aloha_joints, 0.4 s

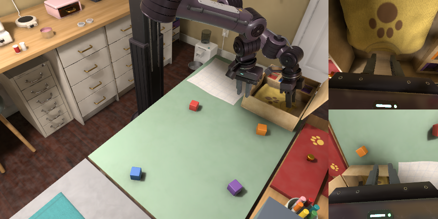R joints 87 36 -108 94 -60 -7 58, 518 -135 156, 14 10 -98, -99 3 -14, 22. L joints 37 -13 -16 43 14 -61 5, 671 49 59, 34 -1 -94, 2 100 0, 34. Torso joints 854. Base. Camera 712 -846 759, -45 54 -72, 77 63 -1
[0.637, -0.220, -0.272, 0.751, 0.252, -1.070, 0.080, 0.31, 1.524, 0.630, -1.892, 1.636, -1.056, -0.127, 1.005, 0.20, 0.854, 0.000, 0.000, 0.000]

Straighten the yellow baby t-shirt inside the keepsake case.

[0.695, -0.234, -0.245, 0.592, 0.219, -0.969, 0.106, 0.31, 1.524, 0.631, -1.892, 1.637, -1.056, -0.128, 1.005, 0.20, 0.854, 0.000, 0.000, 0.000]
